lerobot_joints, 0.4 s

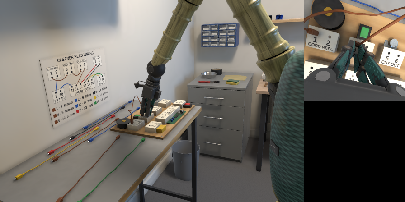R joints 154 6 -23 122 14 -14 -13, 639 -461 66, 28 -13 -95, -40 -92 1, 11. Torso joints 476. Camera 500 701 499, 9 -95 -31, -100 -7 -6
{"j1.pos": 154.3, "j2.pos": 6.2, "j3.pos": -22.6, "j4.pos": 122.1, "j5.pos": 14.5, "j6.pos": -14.4, "j7.pos": -12.5, "grip.pos": 10, "t1.pos": 475.6}

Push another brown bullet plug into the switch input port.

{"j1.pos": 154.3, "j2.pos": 6.3, "j3.pos": -22.6, "j4.pos": 122.1, "j5.pos": 14.5, "j6.pos": -14.3, "j7.pos": -12.5, "grip.pos": 19, "t1.pos": 475.9}
